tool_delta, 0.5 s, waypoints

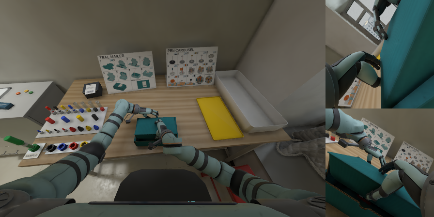R -36 556 284, -35 91 23, -2 -26 97, 70, tips 12 -1 104, 18 81 105, 4 81 105. L -60 601 401, 47 88 6, -88 47 -1, 36, tips 13 -15 104, 18 -64 105, 4 -64 105. Base. Head 0 49. Camera 664, 0 78 62, 100 0 0

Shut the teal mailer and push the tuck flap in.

R497491508485501494485t498506500i500500500m500500500 L503500501500500502501t500500500i500500499m500500500 B500500500
